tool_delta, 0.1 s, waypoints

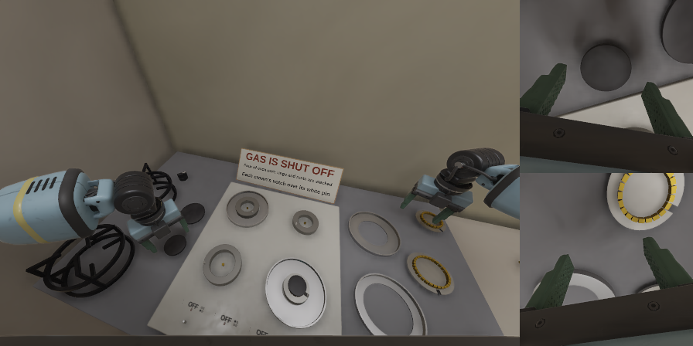R 519 487 329, -1 100 0, 78 1 -62, 79. L -265 499 247, 1 100 0, 76 -1 65, 85. Base. Head 0 44. Camera 553, 0 69 73, 100 0 0

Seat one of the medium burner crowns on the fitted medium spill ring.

R526540502500500506500 L500500500 B500500500
